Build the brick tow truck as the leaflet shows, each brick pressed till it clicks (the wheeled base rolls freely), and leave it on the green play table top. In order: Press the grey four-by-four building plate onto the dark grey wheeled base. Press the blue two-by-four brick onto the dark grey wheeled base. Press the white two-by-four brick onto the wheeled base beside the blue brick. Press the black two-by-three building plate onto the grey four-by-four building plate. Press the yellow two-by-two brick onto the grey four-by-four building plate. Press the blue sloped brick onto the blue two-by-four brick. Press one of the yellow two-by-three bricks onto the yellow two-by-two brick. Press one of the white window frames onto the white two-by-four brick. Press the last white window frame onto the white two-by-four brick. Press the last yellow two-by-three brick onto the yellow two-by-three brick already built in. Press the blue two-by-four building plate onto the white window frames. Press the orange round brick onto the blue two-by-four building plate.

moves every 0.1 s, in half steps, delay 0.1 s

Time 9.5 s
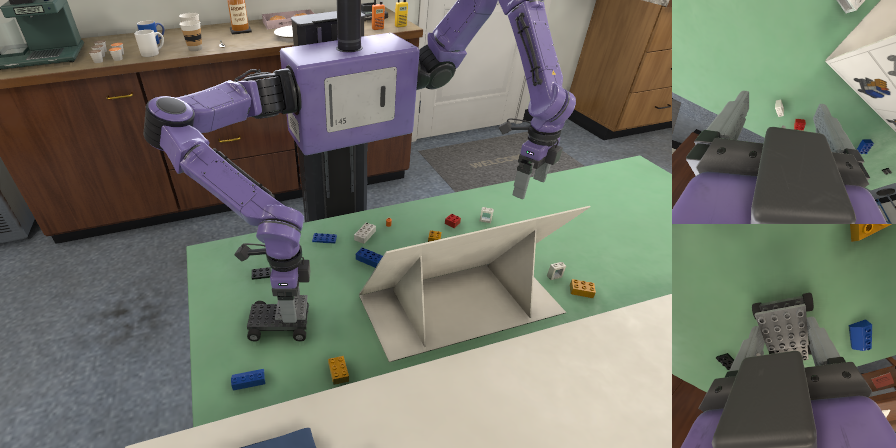C538 R470682415500600500497500400063e410597466 L615657488500600500428500431094e593545546

hold
hold
R500500500
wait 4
R501504498499498502500
R501510498
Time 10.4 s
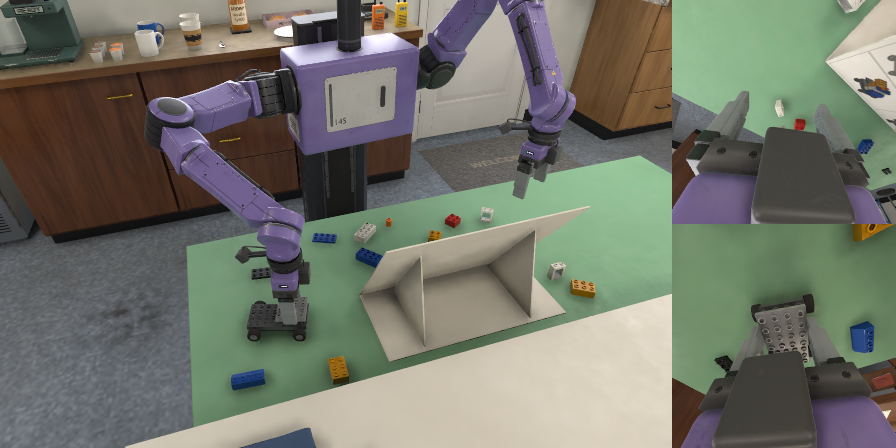C538 R470682415500600500497500400063e411597466 L615657488500600500428500431094e593545546

R501512498
R500512500
R500510500
R500510500
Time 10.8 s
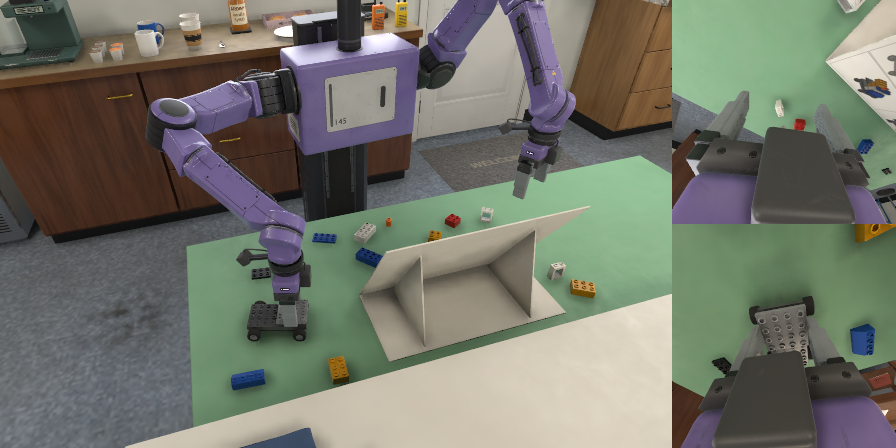C538 R470685414500600499498499400063e411598465 L615657488500600500428500431094e593545546

R500512500
R500512500
R500506500
R497502501
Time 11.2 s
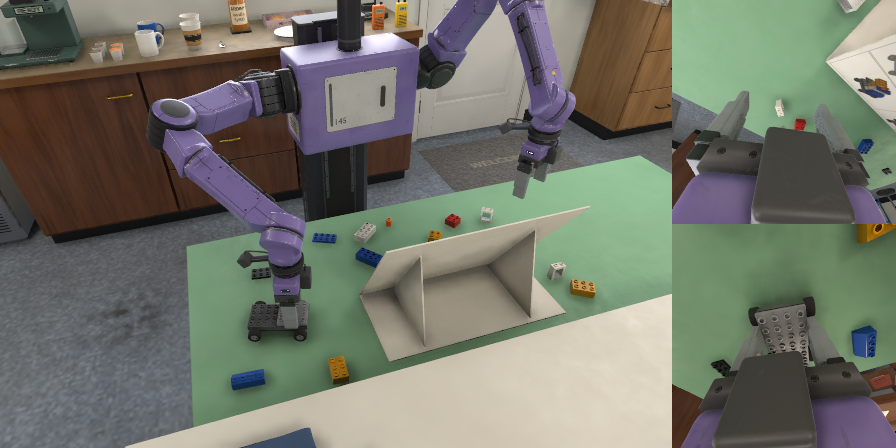C538 R470685414500600499498499400063e412598465 L615657489500600500428500431094e593545546

R497502501
hold
hold
hold
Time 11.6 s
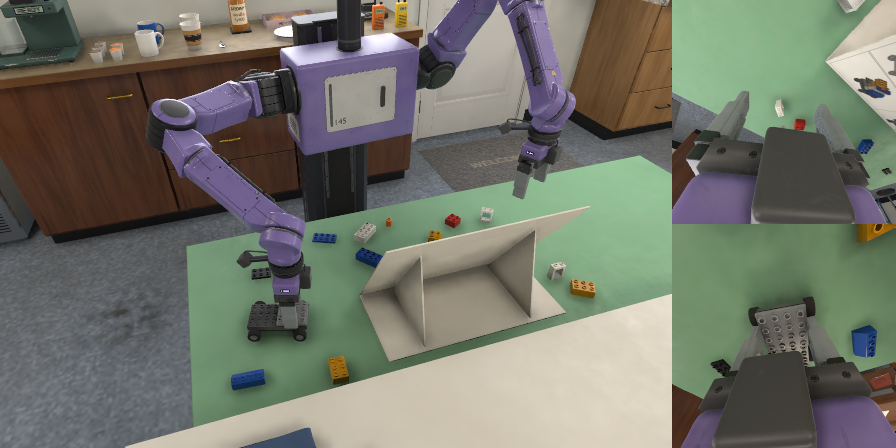C538 R470685414500600499498499400063e412598465 L615657488500600500428500431094e593545546

R500502500500500500514
R500502500500500500510
hold
hold
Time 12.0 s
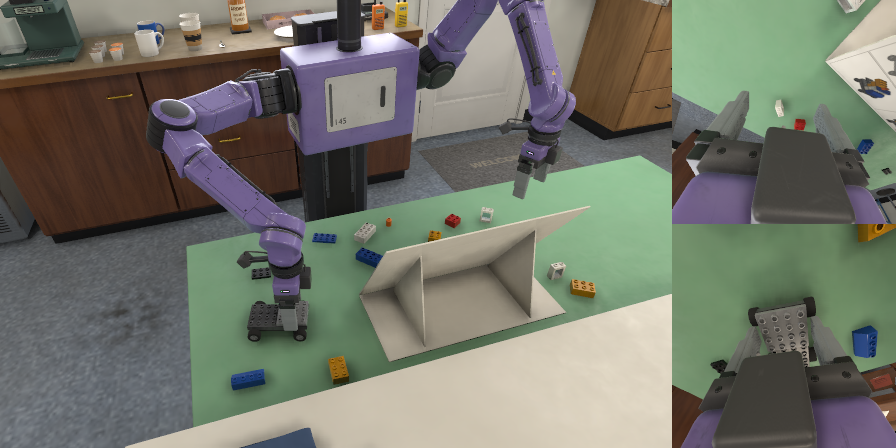C538 R470686414500600499498499400073e412598465 L615657488500600500428500431094e593545546

R500496500
R500484500e494500504
R500472500e494498504
R500474500
R502484501502500501500
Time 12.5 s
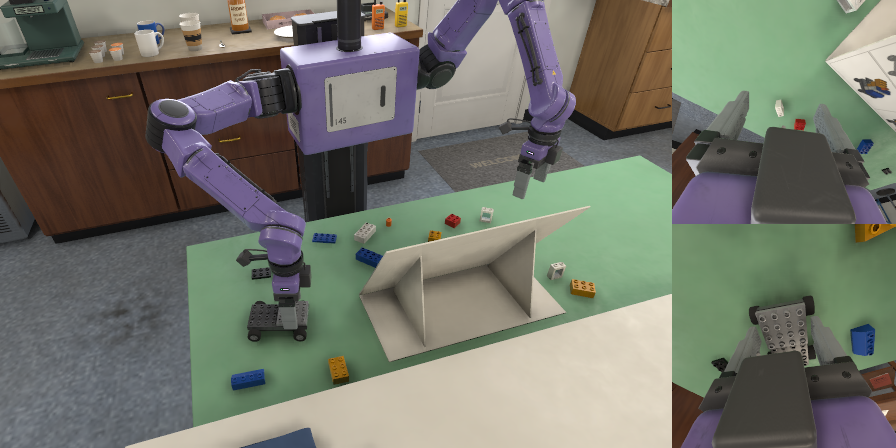C538 R470683414500600499498499400073e411598466 L615657488500600500428500431094e594545546

hold
hold
hold
R500500500500500500460
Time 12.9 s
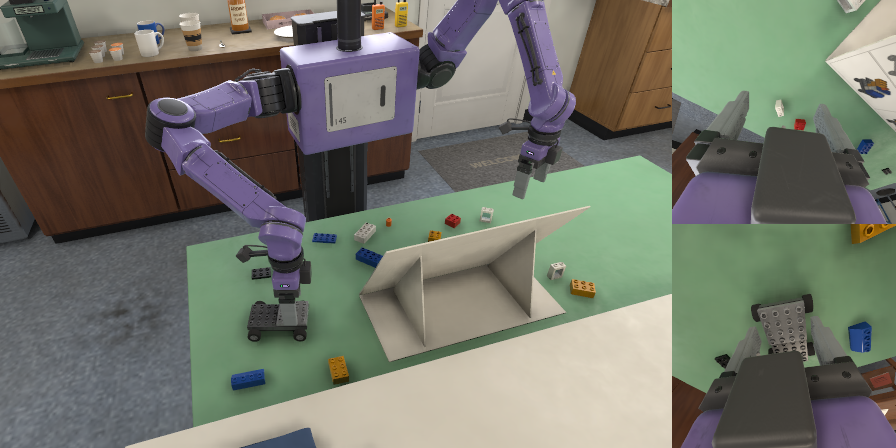C538 R470682414499600500498500400073e411597466 L615657488500600500428500431094e594545546

R500500500500500500460
R500500500500500500460
R500500500500500500475
hold
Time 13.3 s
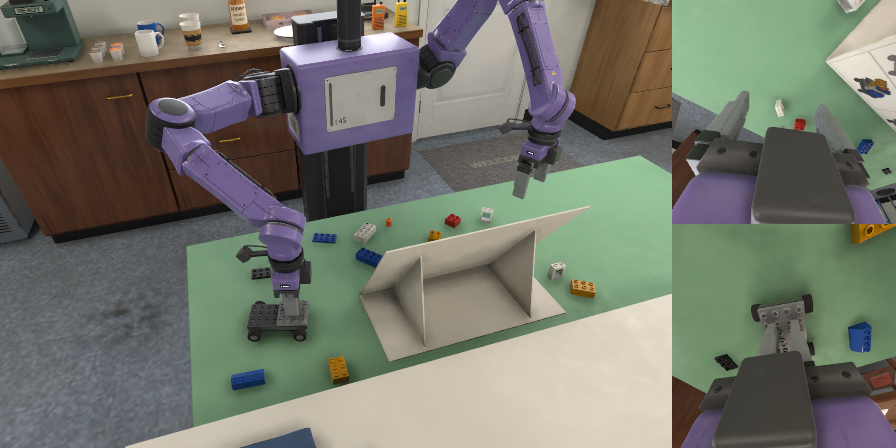C538 R470682414499600500498500400006e411597466 L615657488500600500428500431094e594545546

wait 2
R500506500
R500512500
R499518502
R500518500501500498500
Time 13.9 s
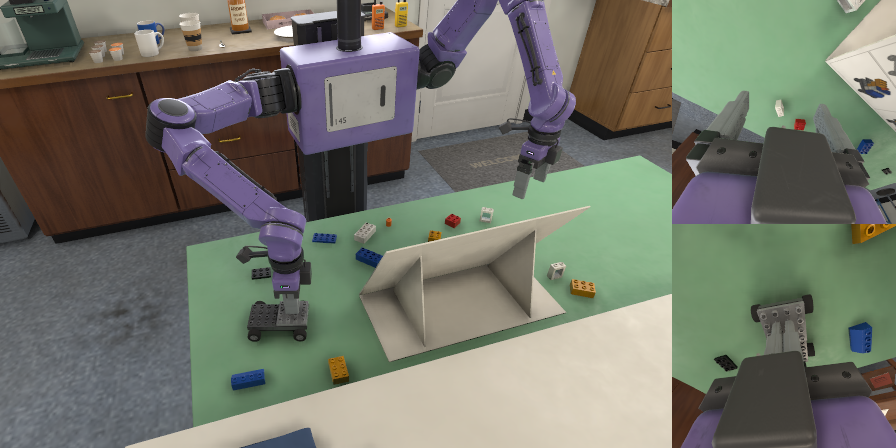C538 R470683414499600500498500400006e411598465 L615657488500600500428500431094e594545546

R500518500
R497522501
R496528500
R496532500504500500500
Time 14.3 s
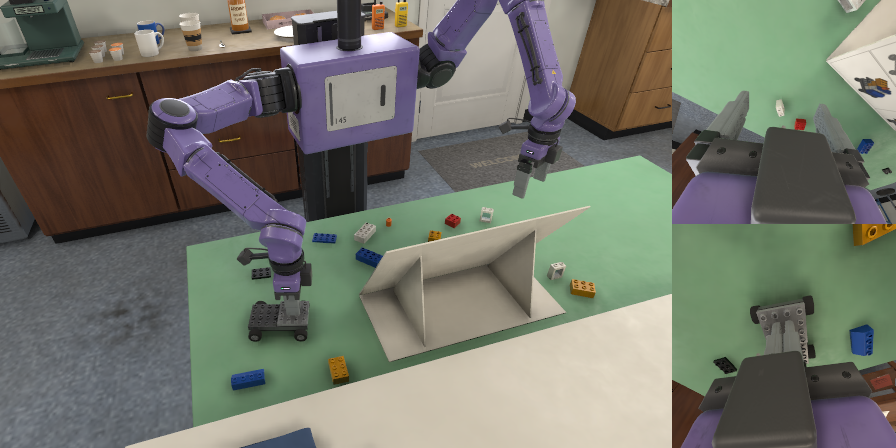C538 R471683414500600499498499400006e412598465 L615657489500600499428500431094e594545546

R496534500
R496538500
R493540501
R493542501
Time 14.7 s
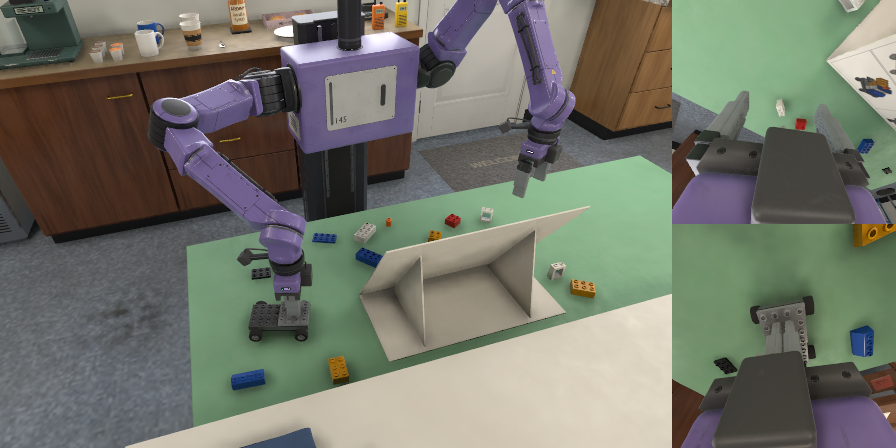C538 R471684414501600500498500400006e412598465 L615657489500600499428500431094e594545546

R493542501501500503500
hold
R493542501504500500500
R493542501509500496500
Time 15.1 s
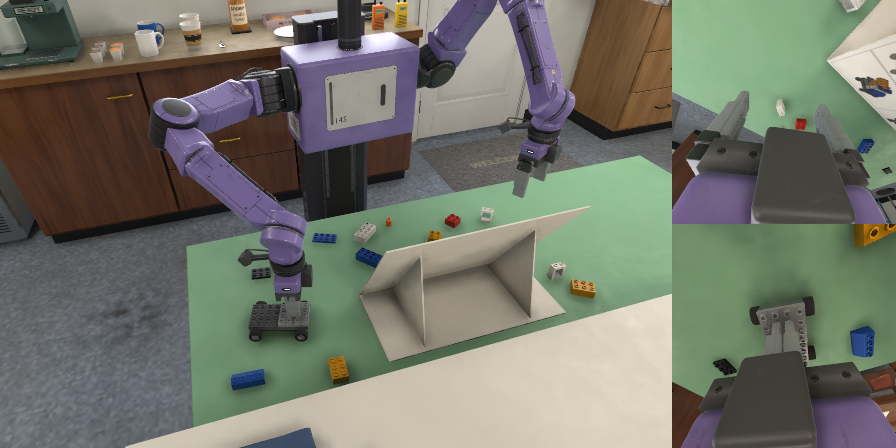C538 R471684414500600500498500400006e412598465 L615657489500600499428500431094e594545546

R493542501508500497500
R493542501504500502500
hold
hold
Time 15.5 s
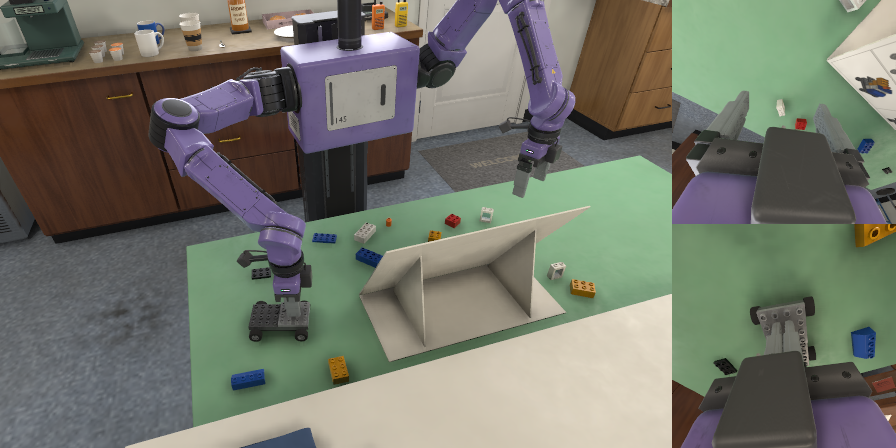C538 R471684414500600500498500400006e412598465 L615657489500600499428500431094e594545546

hold
hold
hold
R493514501
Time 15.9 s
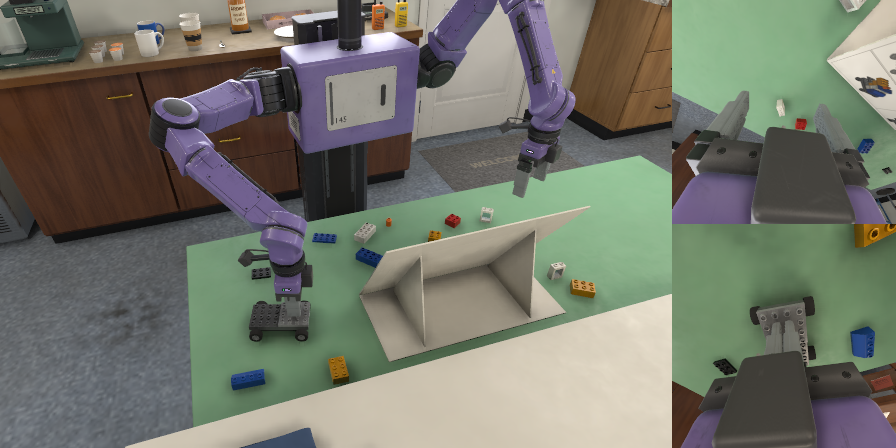C538 R471684414500600500498500400006e412598465 L615657489500600499428500431094e594545546

R497488505504498500500
R520462531503484499500e488484510
R551442562500466500504e491480509
R580448594498450499500e504484500
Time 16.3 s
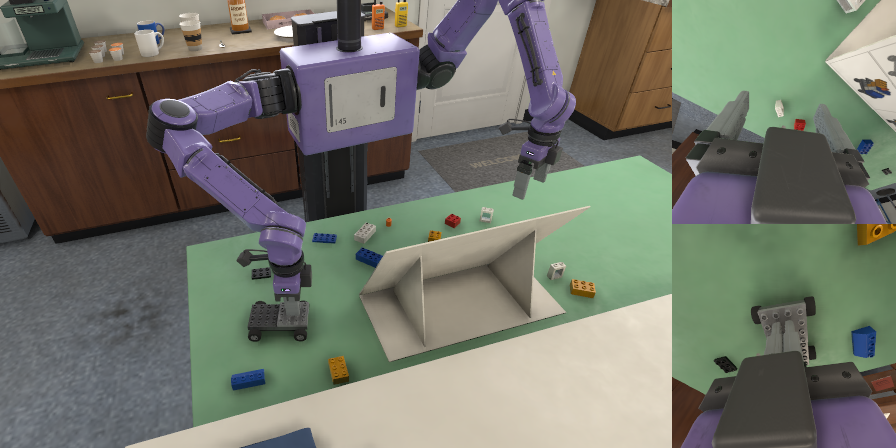C538 R472681416501600502503502400007e411596466 L615657488500600500428500431094e593545546

R595472613500440500521
R600496621500434500500
R604506622500430500521
R604506622500430500500e562494471
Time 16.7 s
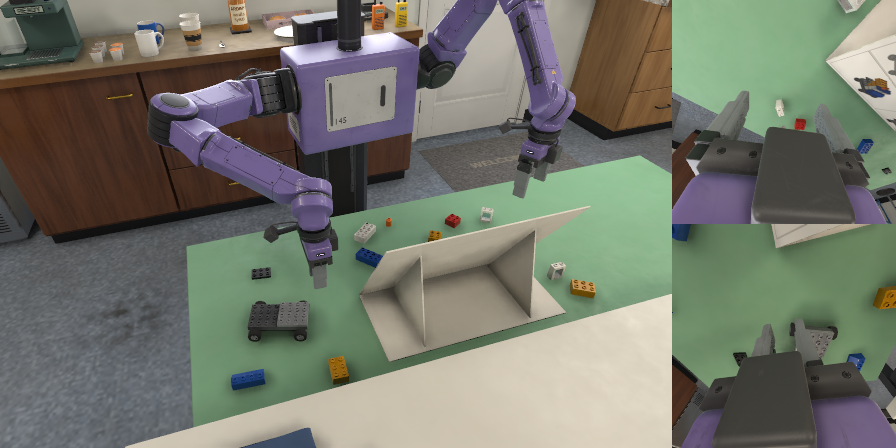C538 R488676435500600501537501407046e416594463 L615657488500600500428500431094e593545546

R605504625500432500522
R598504617501436498500
R588506605501442498508
R571516585501452498500e575504480
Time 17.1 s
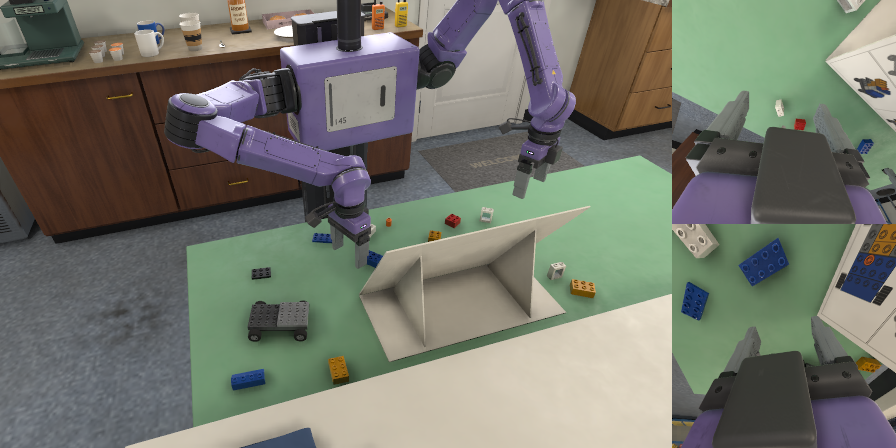C538 R506677455499600500570501428082e429592458 L615657488500600500428500431094e593545546

R554526566501464498500e560516483
R533532541501478498500e539520489
R517530520e526520493
R505520507e511512496
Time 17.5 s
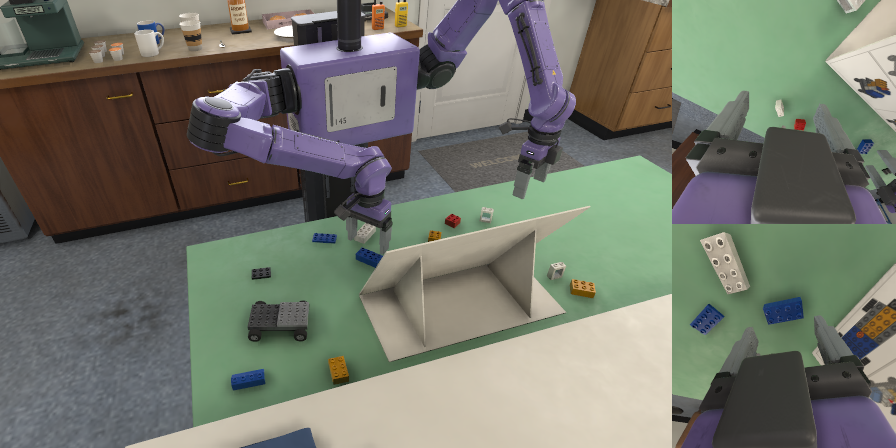C538 R514681465500600500583500444082e438595456 L615657488500600500428500431094e593545546

Re501508498
hold
hold
hold
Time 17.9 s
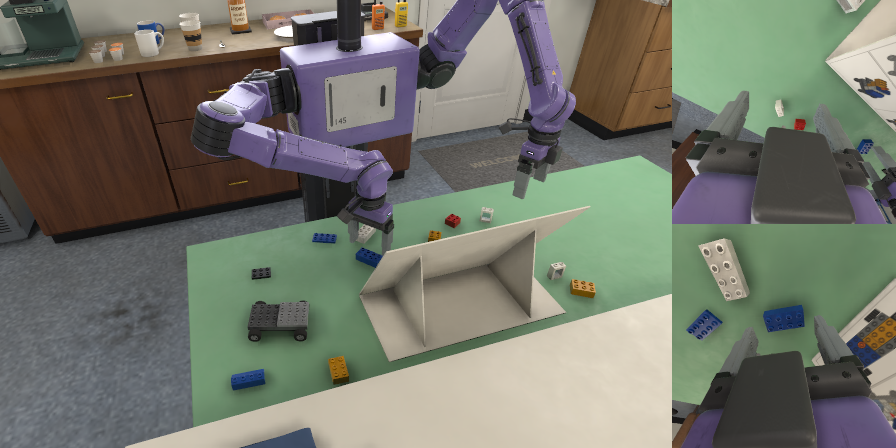C538 R515683466500600500583500444082e438596456 L615657488500600500428500431094e593545546

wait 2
R500518500
R500536500
R500546500
R499542502
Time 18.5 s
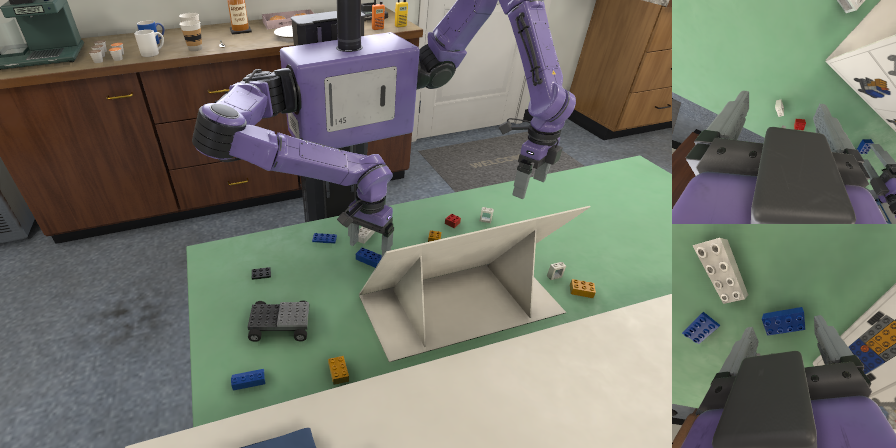C538 R515688466500600500583500444082e439598455 L615657488500600500428500431094e593545546

R500536500498502499500
R500528500
R500518500
R500508500500500500500
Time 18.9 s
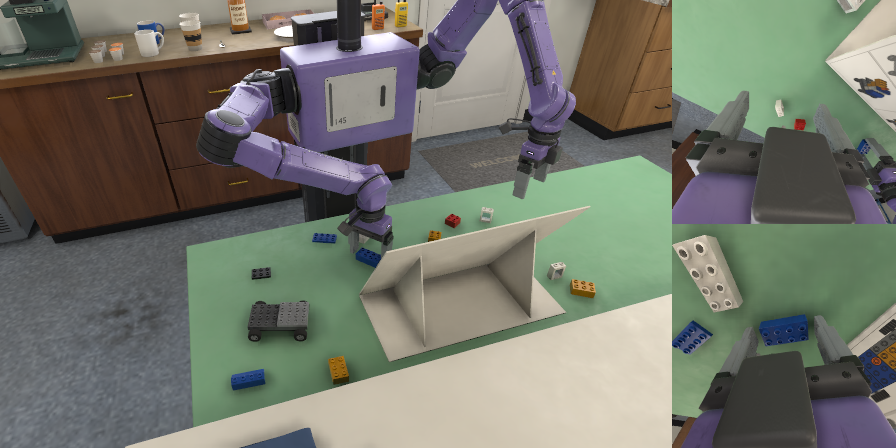C538 R515693466500600500582500443082e440600455 L615657488500600500428500431094e594545546

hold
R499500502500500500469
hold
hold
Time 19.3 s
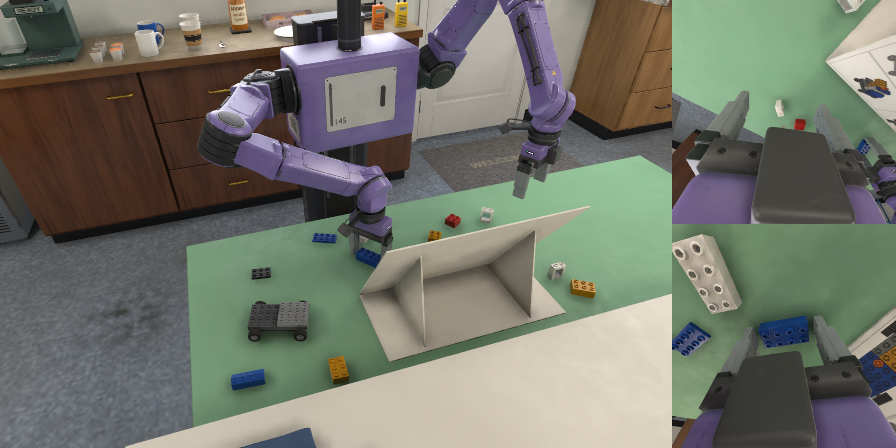C538 R515693466500600500583500444063e441600455 L615657488500600500428500431094e594545546

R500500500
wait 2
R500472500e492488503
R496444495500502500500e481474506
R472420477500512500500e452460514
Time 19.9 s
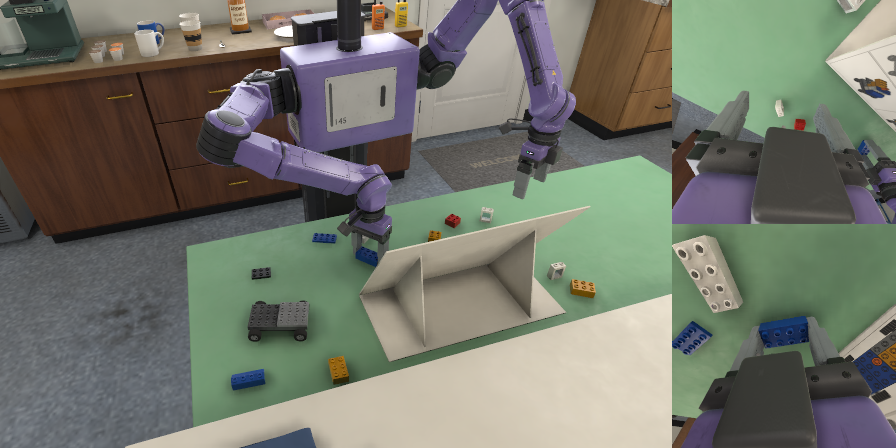C538 R515689466500600500582499443063e439598455 L615657488500600500428500431094e593545546

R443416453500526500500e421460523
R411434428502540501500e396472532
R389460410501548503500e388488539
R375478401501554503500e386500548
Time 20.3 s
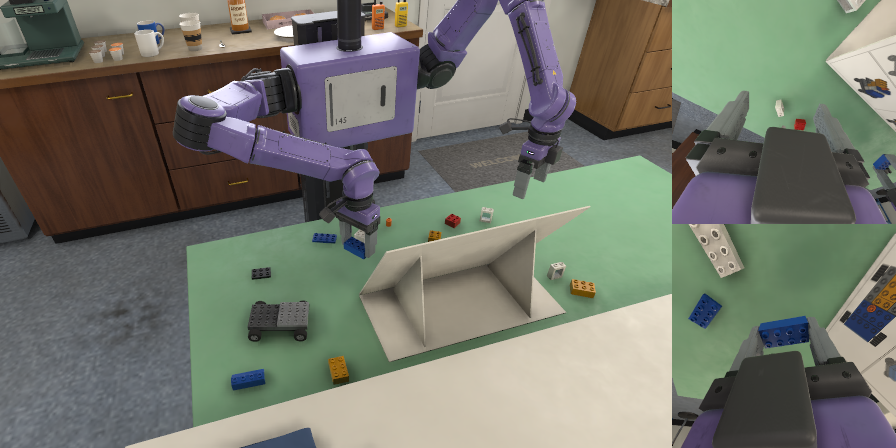C538 R502678456501600500570499429063e424593460 L615657488500600500428500431094e594545546

R373486397499556502500e393510551
R371486396499558502500e403512554
R371486396499558502500e415516553
R373488397500556500500e431520548
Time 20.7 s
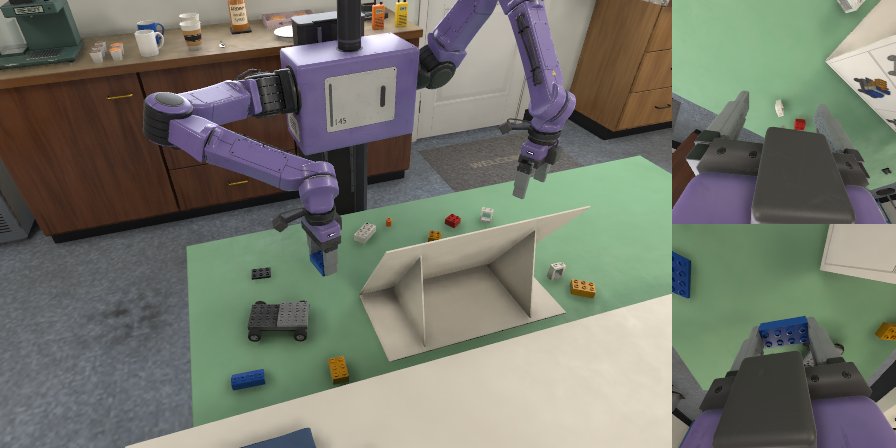C538 R481675439500600500543499410063e407595469 L615657488500600500428500431094e594545546

R375488401502554501500
R383490407501552503500
R394492417499546502500
R410502430499540502500
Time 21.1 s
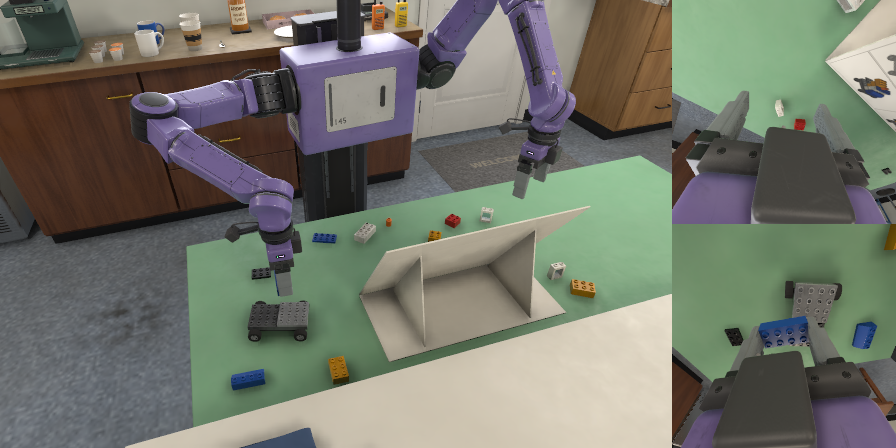C538 R461673423500600500514500401063e399597475 L615657488500600500428500431094e594545546

R426516442499532502500
R451530459499522502500
R472542477499512502500
R488538489
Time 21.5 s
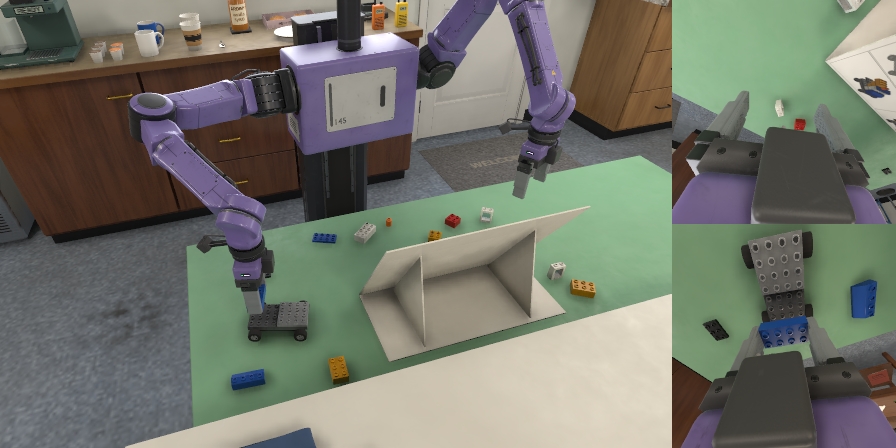C538 R451677415500600500499500400063e398599475 L615657488500600500428500431094e593545546

R495528497
R498516499
hold
hold
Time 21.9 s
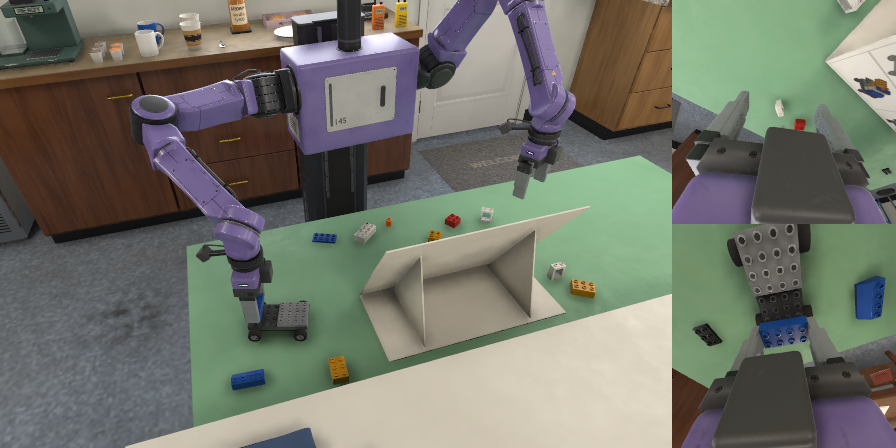C538 R451681415500600500499500400063e399599475 L615657488500600500428500431094e593545546

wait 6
R502504501
R502510501499500497500
R502512501
R500512500
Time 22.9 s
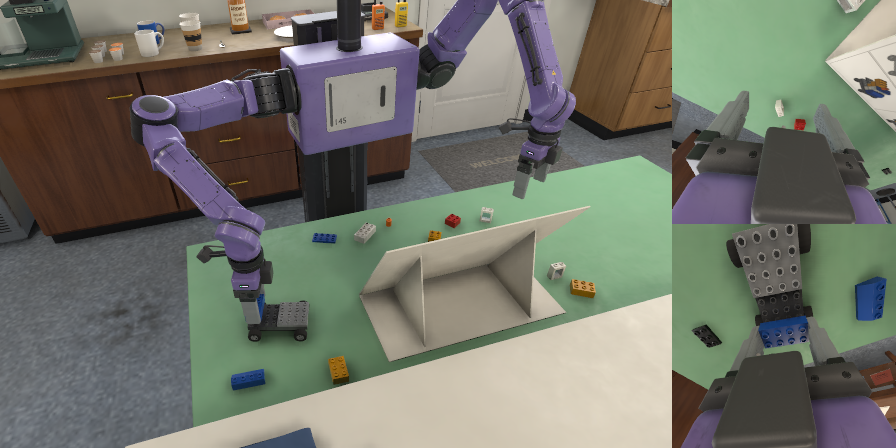C538 R451682415500600500499500400063e399600475 L615657488500600500428500431094e593545546

R500510500
R499510502
R499512502
R499514502
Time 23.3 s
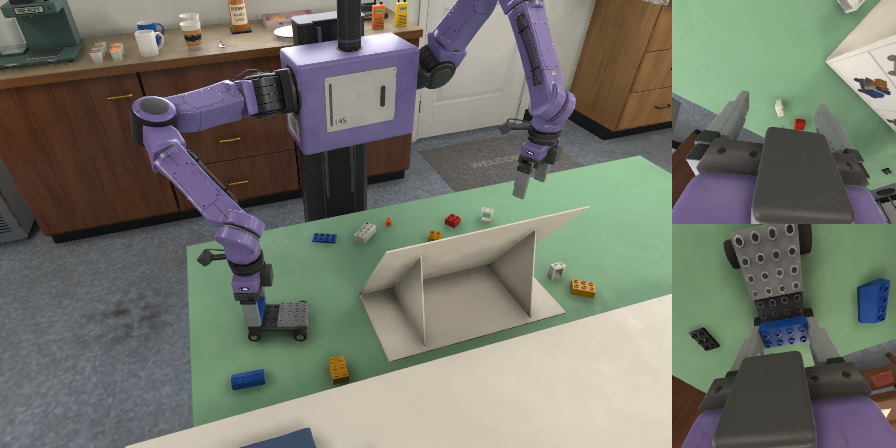C538 R451684415501600500499500400063e399600475 L615657488500600500428500431094e593545546

R500516500
R500520500502502501500
R500526500
R498530499
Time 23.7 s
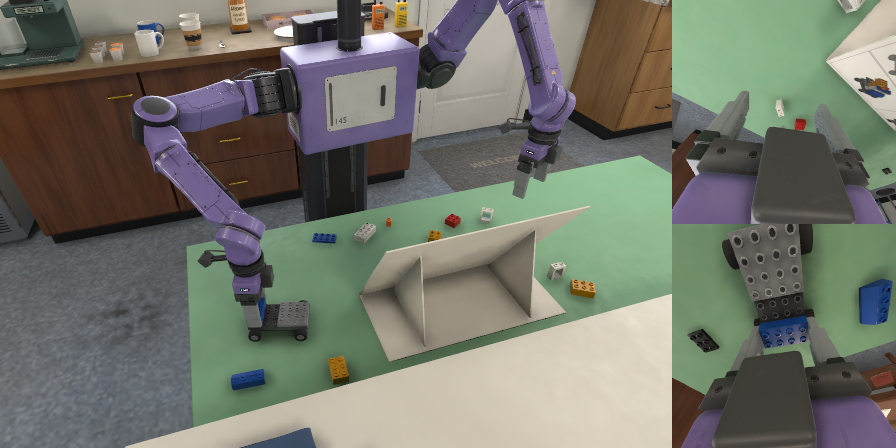C538 R451684415501600499499499400063e400600474 L615657489500600499428500431094e594545546

R496530500503500499500
R496524500505500496500
R496514500504500497500e497512501
R496504500502500501500
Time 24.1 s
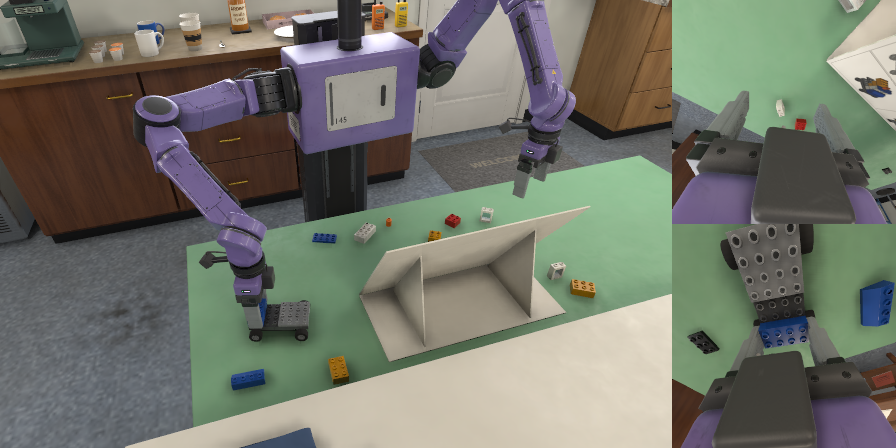C538 R451685415502600500499500400063e400600474 L615657489500600499428500431094e594545546

R496502500
R497502501499500502500
R500502500
hold
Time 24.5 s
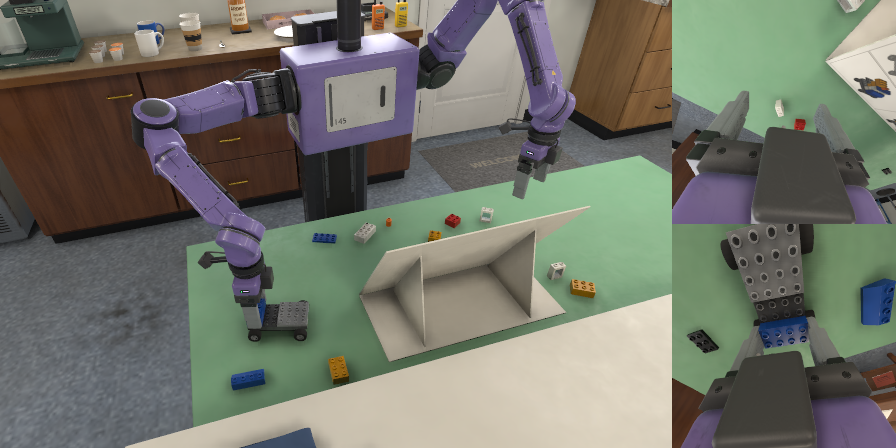C538 R451685415500600500498500400063e399601474 L615657488500600500428500431094e593545546

hold
hold
R500502500500500500514
R500502500500500500510
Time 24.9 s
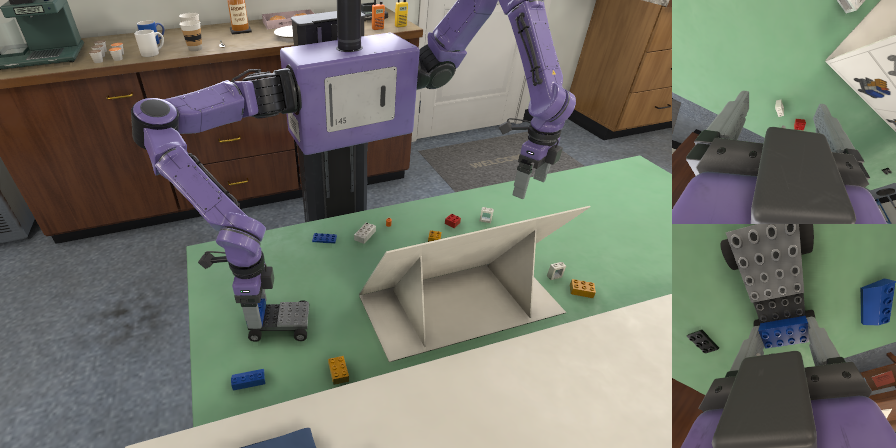C538 R451685415500600500498500400074e399601474 L615657488500600500428500431094e593545546

hold
hold
R500486500
R500462500
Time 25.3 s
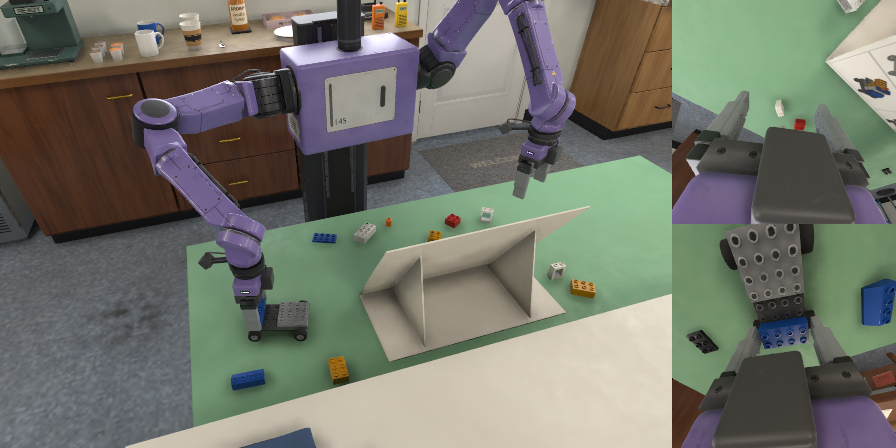C538 R451685415500600500498500400073e399601474 L615657488500600500428500431094e593545546

R515440514500504500500
R539430538500510500500
R568444566500516500500
R588468587500520500500
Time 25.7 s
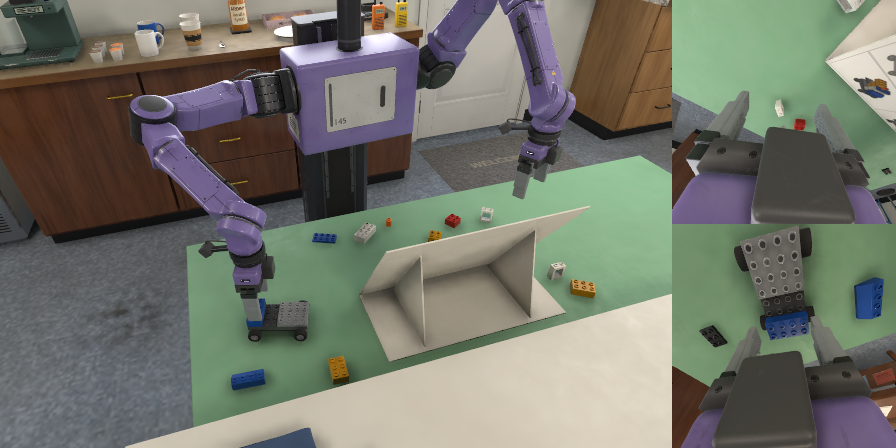C538 R455676418500600499495499400073e398598476 L615657488500600500428500431094e593545546

R601492601502522501500e519484485
R607504606502524501500e534484473
R611508608502524501503
R611508608501526498500
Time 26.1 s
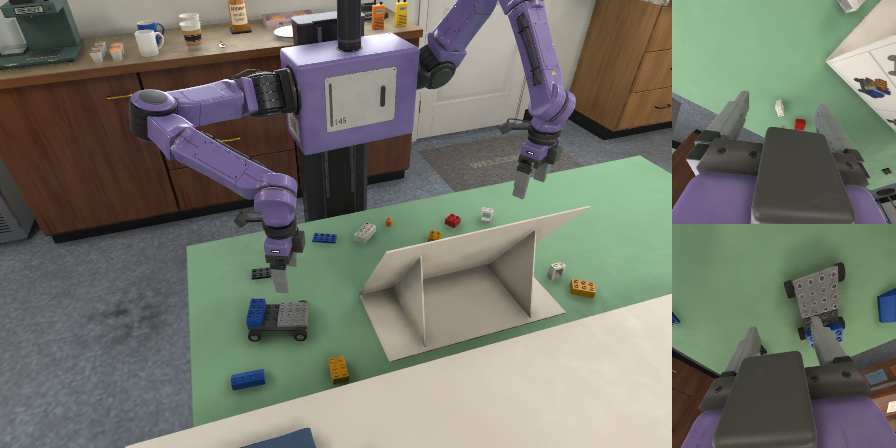C538 R471674434500600499482499402075e402595473 L615657488500600500428500431094e593545546

R610508610501526498500
R610508610501526498500e586468454
R609508612501524498503e595470454
R608508613501524498500e609470457
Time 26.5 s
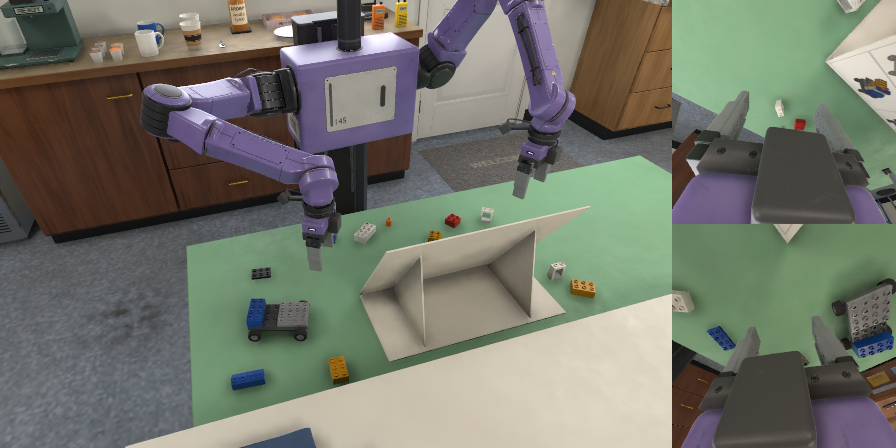C538 R490675452499600499468499405079e416589465 L615657488501600500428500431094e593545546

R603508615501524498500e617470463
R597508619501524498500e625470471
R581508620501524498503e617474481
R556508618503520499500e599478490
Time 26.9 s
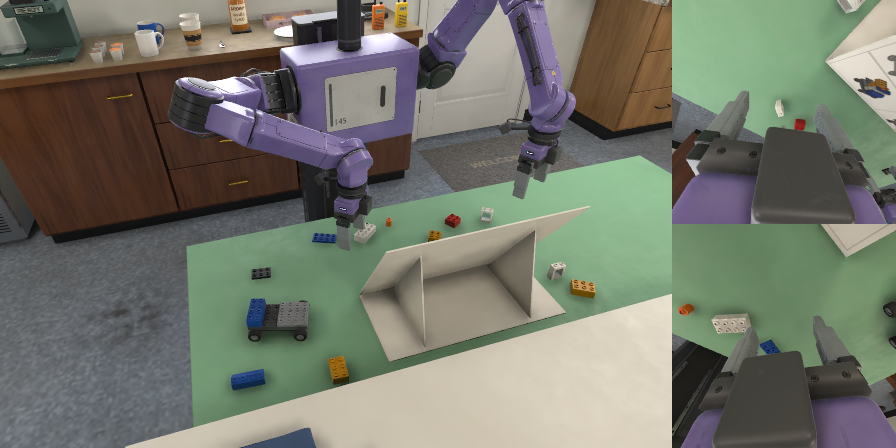C538 R509676474499600499453499412082e436583459 L615657488500600500428500431094e593545546

R532514604503516499500e579488495
R514526583501512498500
R505532556
R500532531
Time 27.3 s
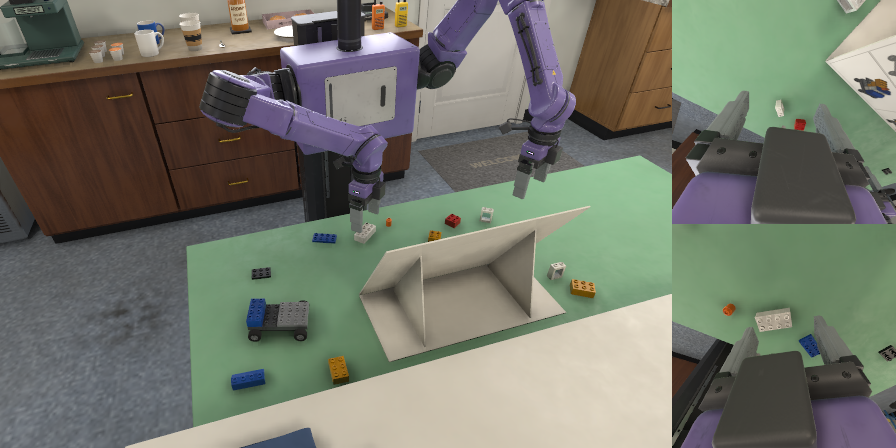C538 R513679488499600499446499416082e448582459 L615657488500600500428500431094e593545546

R500524513
hold
hold
hold
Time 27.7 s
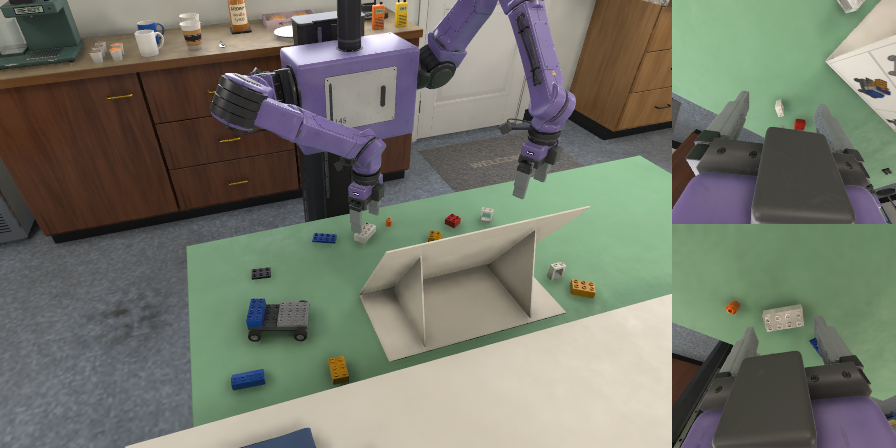C538 R513683490500600499446499416082e450583458 L615657488500600500428500431094e593545546

hold
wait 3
R499518502
R499534502500502500500
R499544502e513532491
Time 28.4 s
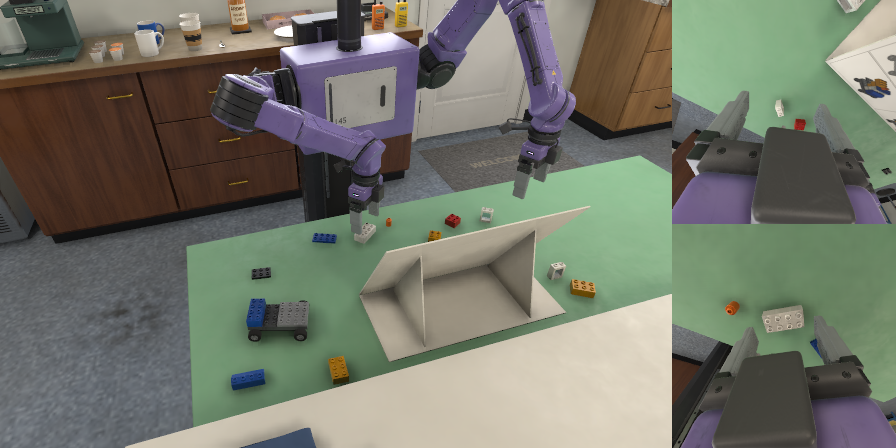C538 R513685491500600500446499416082e451584458 L615657488500600500428500431094e593545546

R500540500
R500534500
R500526500
R499518502
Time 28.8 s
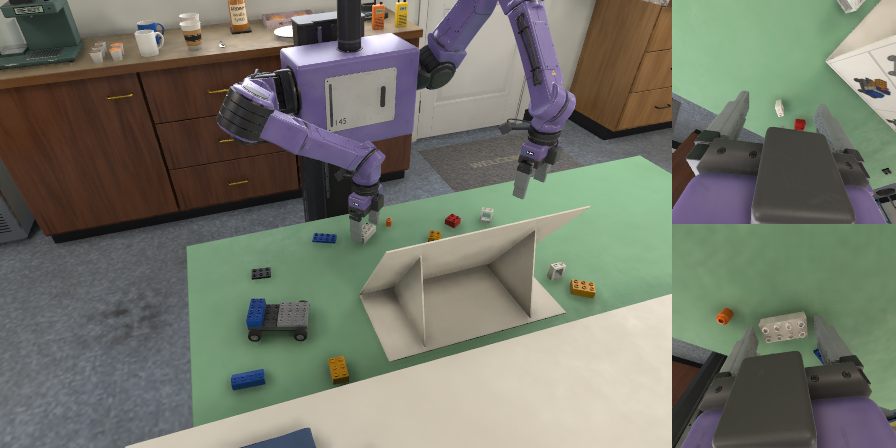C538 R513692491500600500445500416082e453589457 L615657488500600500428500431094e593545546

hold
hold
R500500500500500500469
hold
